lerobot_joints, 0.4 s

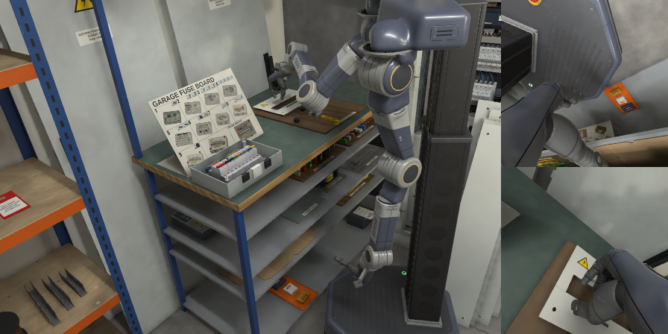R joints -3 47 68 88 -23 -76 -39, 479 -504 954, -2 -1 -100, 85 -52 -1, 15, tips 15 26 125, 15 67 125, 7 44 74, -10 41 65, -21 39 59. L joints 38 -9 2 17 70 -37 47, 171 92 513, 72 -58 -38, 49 6 87, 96, tips 15 12 123, 21 -106 124, 4 -106 125, -13 -107 122, -28 -104 102. Torso joints 662. Base. Camera 162 1231 1616, 23 -84 -50, -97 -21 -10
{"right_j1.pos": -3.0, "right_j2.pos": 47.2, "right_j3.pos": 67.9, "right_j4.pos": 88.4, "right_j5.pos": -22.9, "right_j6.pos": -75.6, "right_j7.pos": -39.1, "right_grip.pos": 15, "right_thumb_x.pos": 15.4, "right_thumb_y.pos": 25.7, "right_thumb_z.pos": 124.7, "right_index_x.pos": 15.0, "right_index_y.pos": 67.1, "right_index_z.pos": 125.3, "right_middle_x.pos": 6.7, "right_middle_y.pos": 43.8, "right_middle_z.pos": 74.5, "right_ring_x.pos": -9.7, "right_ring_y.pos": 40.6, "right_ring_z.pos": 65.5, "right_little_x.pos": -21.1, "right_little_y.pos": 38.8, "right_little_z.pos": 59.2, "left_j1.pos": 37.5, "left_j2.pos": -9.4, "left_j3.pos": 2.4, "left_j4.pos": 16.6, "left_j5.pos": 70.4, "left_j6.pos": -37.0, "left_j7.pos": 46.5, "left_grip.pos": 100, "left_thumb_x.pos": 15.1, "left_thumb_y.pos": 12.0, "left_thumb_z.pos": 123.1, "left_index_x.pos": 21.1, "left_index_y.pos": -105.7, "left_index_z.pos": 124.2, "left_middle_x.pos": 4.0, "left_middle_y.pos": -106.2, "left_middle_z.pos": 125.3, "left_ring_x.pos": -12.5, "left_ring_y.pos": -106.9, "left_ring_z.pos": 121.6, "left_little_x.pos": -28.1, "left_little_y.pos": -104.4, "left_little_z.pos": 102.2, "t1.pos": 661.5, "forward.pos": 0.0, "left.pos": 0.0, "turn_left.pos": 0.0}

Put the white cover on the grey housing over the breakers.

{"right_j1.pos": 17.2, "right_j2.pos": 55.9, "right_j3.pos": 64.0, "right_j4.pos": 68.9, "right_j5.pos": -22.9, "right_j6.pos": -70.9, "right_j7.pos": -45.8, "right_grip.pos": 15, "right_thumb_x.pos": 15.6, "right_thumb_y.pos": 25.3, "right_thumb_z.pos": 123.9, "right_index_x.pos": 14.9, "right_index_y.pos": 66.8, "right_index_z.pos": 125.2, "right_middle_x.pos": 6.6, "right_middle_y.pos": 43.4, "right_middle_z.pos": 74.2, "right_ring_x.pos": -9.8, "right_ring_y.pos": 40.5, "right_ring_z.pos": 65.0, "right_little_x.pos": -20.7, "right_little_y.pos": 38.8, "right_little_z.pos": 59.2, "left_j1.pos": 37.6, "left_j2.pos": -9.3, "left_j3.pos": 2.4, "left_j4.pos": 16.3, "left_j5.pos": 70.5, "left_j6.pos": -36.9, "left_j7.pos": 46.3, "left_grip.pos": 100, "left_thumb_x.pos": 15.1, "left_thumb_y.pos": 12.0, "left_thumb_z.pos": 123.1, "left_index_x.pos": 21.1, "left_index_y.pos": -105.7, "left_index_z.pos": 124.2, "left_middle_x.pos": 4.0, "left_middle_y.pos": -106.2, "left_middle_z.pos": 125.3, "left_ring_x.pos": -12.5, "left_ring_y.pos": -106.9, "left_ring_z.pos": 121.6, "left_little_x.pos": -28.1, "left_little_y.pos": -104.4, "left_little_z.pos": 102.2, "t1.pos": 661.9, "forward.pos": 0.0, "left.pos": 0.0, "turn_left.pos": 0.0}
